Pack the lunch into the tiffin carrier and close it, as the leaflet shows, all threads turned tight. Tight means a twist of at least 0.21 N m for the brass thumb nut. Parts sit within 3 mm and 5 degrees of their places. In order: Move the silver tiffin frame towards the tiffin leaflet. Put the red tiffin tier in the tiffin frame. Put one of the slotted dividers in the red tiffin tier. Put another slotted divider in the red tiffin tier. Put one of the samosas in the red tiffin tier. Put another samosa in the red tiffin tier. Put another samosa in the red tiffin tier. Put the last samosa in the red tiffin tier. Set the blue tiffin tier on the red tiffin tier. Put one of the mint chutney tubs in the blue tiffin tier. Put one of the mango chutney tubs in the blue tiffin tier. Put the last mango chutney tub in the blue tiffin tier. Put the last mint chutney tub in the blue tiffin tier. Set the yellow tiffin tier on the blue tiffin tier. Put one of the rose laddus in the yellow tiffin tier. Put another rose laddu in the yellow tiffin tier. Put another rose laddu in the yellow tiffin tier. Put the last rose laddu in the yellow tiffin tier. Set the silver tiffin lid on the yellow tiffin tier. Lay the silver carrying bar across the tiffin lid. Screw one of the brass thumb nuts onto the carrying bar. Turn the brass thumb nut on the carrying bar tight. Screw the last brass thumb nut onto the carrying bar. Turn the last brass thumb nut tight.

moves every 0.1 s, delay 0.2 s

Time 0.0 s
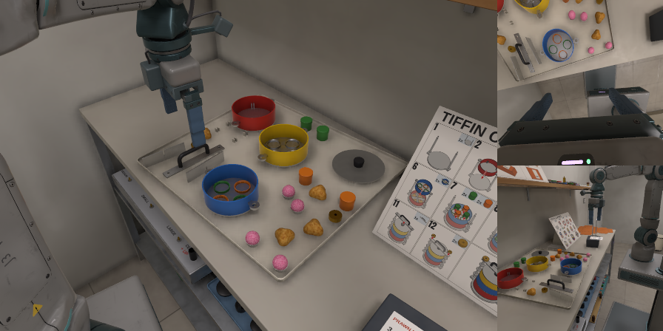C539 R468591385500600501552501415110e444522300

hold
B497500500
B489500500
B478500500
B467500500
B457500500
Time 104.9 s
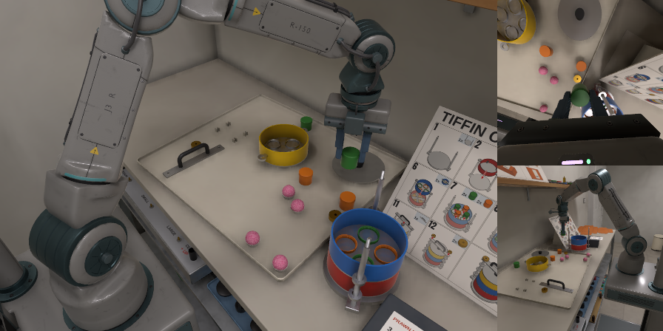C539 R546624398501600501595500468035e462538386

R500507436
R500508440
R499513454
R500518471e511504498
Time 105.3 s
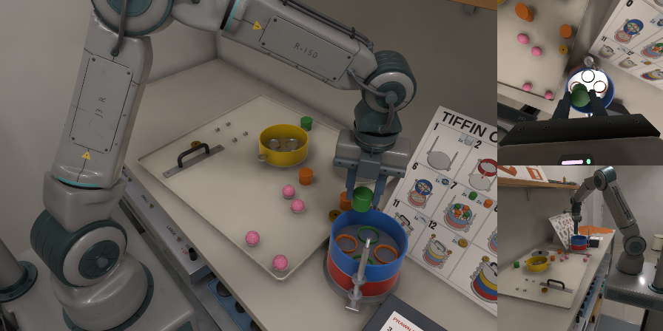C539 R546626370501600501595500468035e464535375

R500517487
R500511496
R500505500
hold
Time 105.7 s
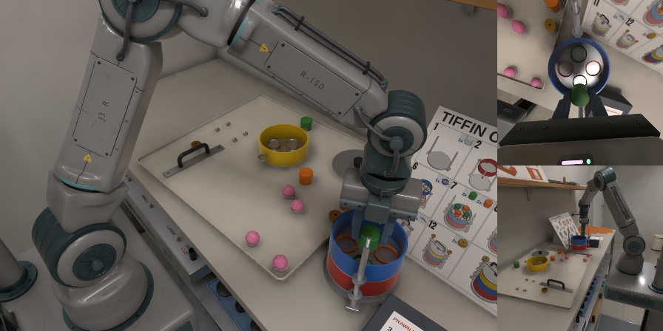C539 R546633355501600500595500468035e468536373

hold
hold
R500506500
R500513500
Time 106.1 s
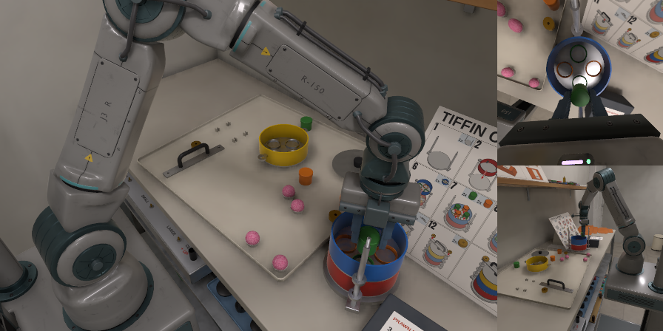C539 R546634355501600500595499468035e469536373

R500519500
R500521500
R499519500
R500514500
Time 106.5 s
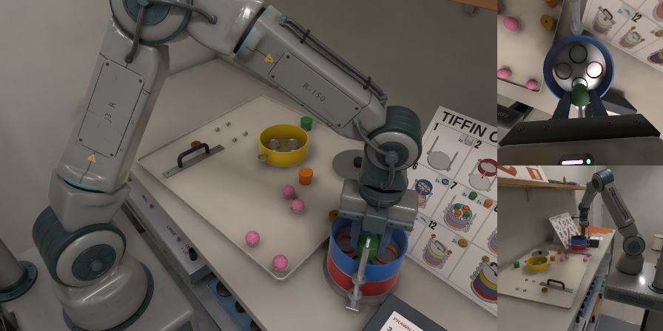C539 R546639355501600500595499468035e471537374

R500510500
R500507500
R500504500
hold
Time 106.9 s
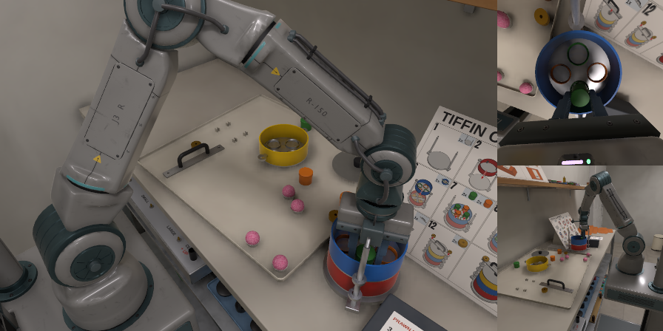C539 R546646355501600500595499468035e474539375

hold
hold
R500500500500500500507
hold
hold
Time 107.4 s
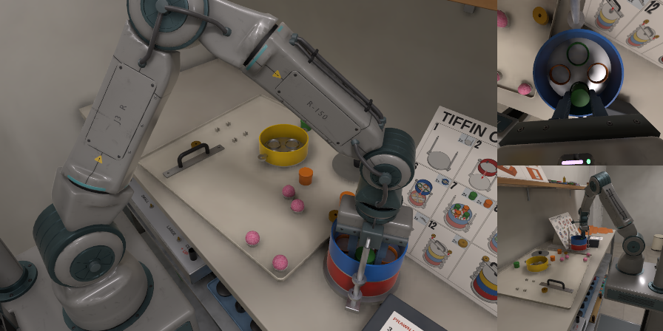C539 R546647355501600500595499468035e475540375

hold
R499496500
R499489500
R498477502500502500500
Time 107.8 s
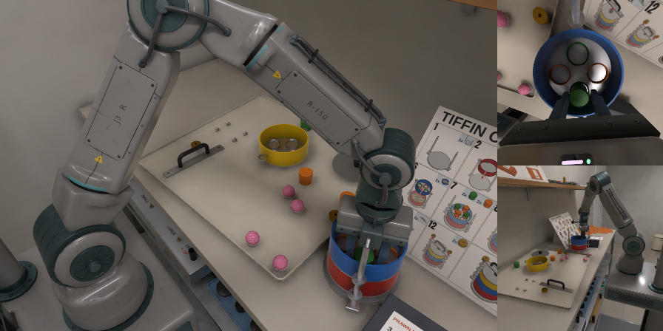C539 R546647355501600500595499468042e475540375

R495464506500506500500e480489499
R486464514500515500500e472487503
R475475528500527500500
R472489538500535501504
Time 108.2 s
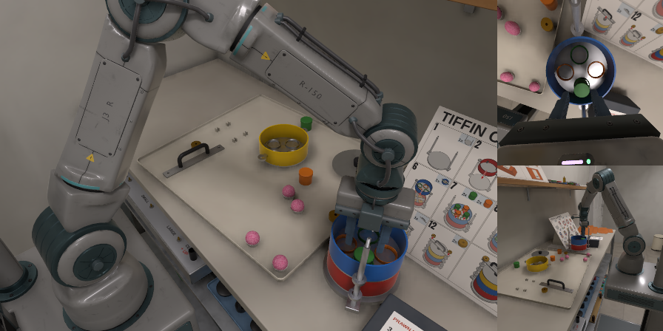C539 R545635357501600500592499462042e469536374

R477499542500537501500
R488507545500538501500
R500513548500538500500e497516538
R513518550500536500500e508526545
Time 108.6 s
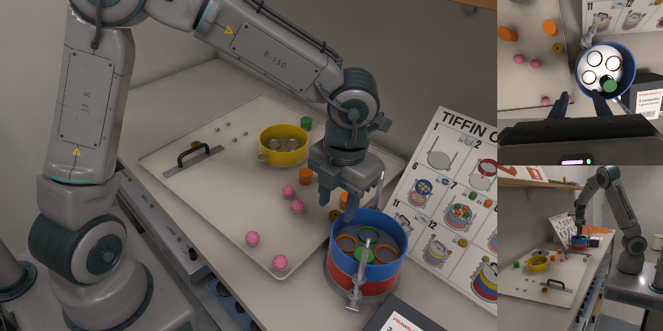C539 R534631373500600500562500422046e456532378

R524523549500533500500e518534545
R530526546501530500500e524538540
R532526544501528500500e525540535
R527525536500522500500
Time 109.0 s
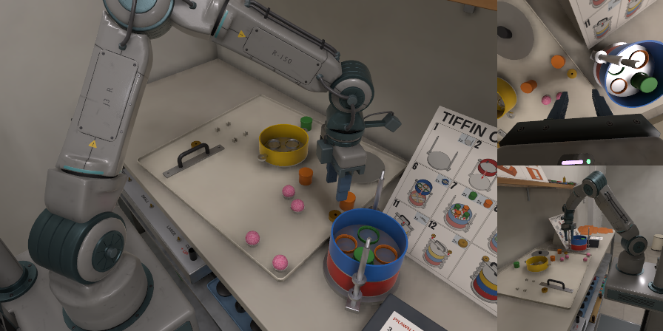C539 R540640395500600500515500401046e459543396

R518526523500514500500
R509522510501508499500
R503515503
R501508500
